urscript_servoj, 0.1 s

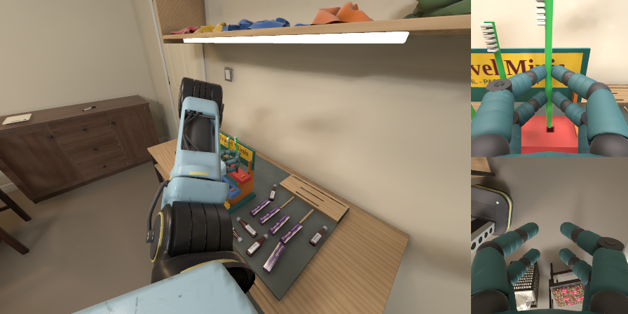R joints 20 115 -19 97 113 -89 72, 364 -526 316, 1 -2 -100, 28 -96 2, 24, tips 19 -20 131, 19 20 131, -19 20 131, -19 -20 131. L joints 154 55 105 114 -58 -98 -77, 285 638 247, 93 37 1, 37 -93 -2, 1, tips 19 8 130, 19 -9 131, -19 -8 131, -19 9 130. Torso joints 707. Base. Head 70 34. Camera 82 84 646, 28 78 -56, 94 -34 0
servoj([0.3551, 2.0125, -0.3393, 1.6939, 1.9700, -1.5534, 1.2620]) # right
rq_move(200) # right
set_thumb([0.019, -0.020, 0.131]) # right
set_index([0.019, 0.020, 0.131]) # right
set_middle([-0.019, 0.020, 0.131]) # right
set_ring([-0.019, -0.020, 0.131]) # right
servoj([2.6823, 0.9565, 1.8362, 1.9887, -1.0040, -1.7080, -1.3434]) # left
rq_move(253) # left
set_thumb([0.019, 0.008, 0.130]) # left
set_index([0.019, -0.009, 0.131]) # left
set_middle([-0.019, -0.008, 0.131]) # left
set_ring([-0.019, 0.009, 0.130]) # left
set_torso([0.707])
set_base([0.000, 0.000, 0.0000])
set_head([1.2246, 0.5949])

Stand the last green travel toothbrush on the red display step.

set_ring([-0.019, -0.021, 0.131]) # right
servoj([2.6742, 0.9745, 1.8468, 1.9774, -1.0065, -1.6974, -1.3515]) # left
rq_move(255) # left
set_thumb([0.019, -0.015, 0.116]) # left
set_index([0.019, 0.025, 0.105]) # left
set_middle([-0.019, 0.026, 0.106]) # left
set_ring([-0.019, -0.025, 0.106]) # left
set_base([0.000, 0.000, -0.0002])
